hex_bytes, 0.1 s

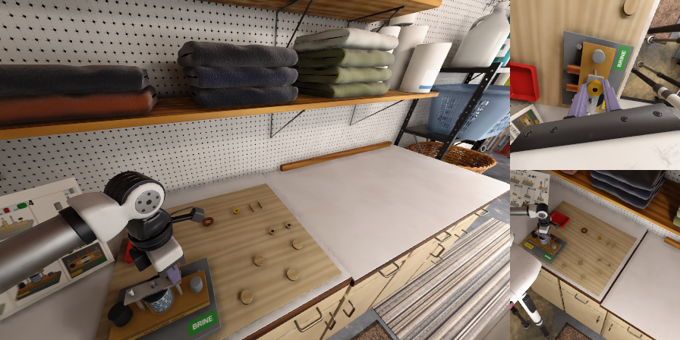R -191 397 215, 0 100 0, 74 -1 -67, 26. Base. Camera 558, 0 51 86, 100 0 0

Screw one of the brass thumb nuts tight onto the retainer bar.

7FF80080D800800800E24800800800
